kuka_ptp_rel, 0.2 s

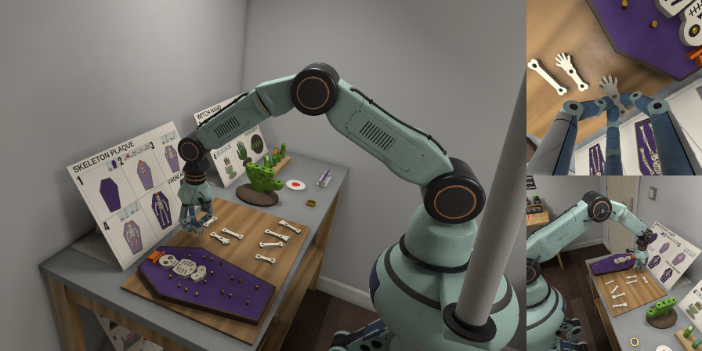R joints -6 50 74 -1 48 -13, 591 62 60, 0 0 -100, 95 33 0, 7, tips 0 -11 145, 16 9 146, -5 0 145. Torso joints 278. Base. Camera 152 803 695, 28 -84 -47, -92 -37 11

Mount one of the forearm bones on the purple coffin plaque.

PTP_REL {A1 -4.50, A2 -3.69, A3 5.65, A4 -0.81, A5 -1.75, A6 2.16}
GRIP(0.0)
